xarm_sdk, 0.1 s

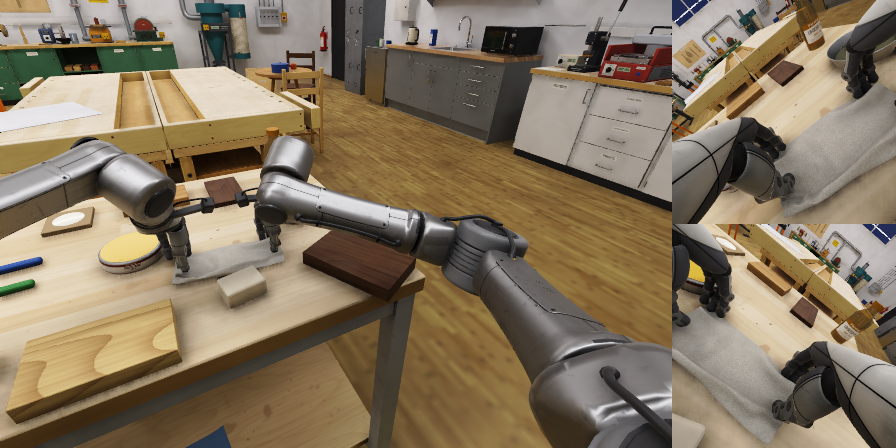R 739 -202 21, -8 -1 -100, 100 2 -8, 42, tips 17 43 133, 25 101 135, 6 100 135, -11 101 131. L 753 -21 20, -7 1 -100, -99 8 7, 41, tips 18 -46 132, 25 -106 135, 7 -101 135, -11 -101 132. Camera 136 -42 449, 75 -39 -53, -46 -89 0
right.set_servo_cartesian([738.6, -202.2, 20.7, -175.3, 0.2, 91.4])
right.set_gripper_position(344)
right.move_thumb(17.3, 42.6, 133.5)
right.move_index(24.8, 101.4, 134.9)
right.move_middle(6.4, 100.2, 135.1)
right.move_ring(-11.2, 101.4, 131.0)
left.set_servo_cartesian([752.9, -20.9, 20.2, 176.0, 0.2, -94.8])
left.set_gripper_position(337)
left.move_thumb(18.0, -46.0, 131.8)
left.move_index(24.7, -105.9, 135.0)
left.move_middle(6.5, -100.5, 134.9)
left.move_ring(-11.1, -100.7, 131.6)

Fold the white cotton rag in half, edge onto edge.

right.set_servo_cartesian([737.2, -202.3, 14.2, -179.1, -0.1, 91.4])
right.set_gripper_position(345)
right.move_thumb(17.3, 43.6, 132.5)
right.move_index(24.9, 102.0, 134.9)
right.move_middle(6.6, 100.5, 135.5)
right.move_ring(-11.2, 100.8, 130.9)
left.set_servo_cartesian([751.8, -20.6, 13.8, 180.4, 0.0, -94.8])
left.set_gripper_position(341)
left.move_thumb(17.9, -46.1, 131.8)
left.move_index(24.7, -106.1, 134.9)
left.move_middle(6.6, -101.3, 135.2)
left.move_ring(-11.1, -100.9, 131.6)
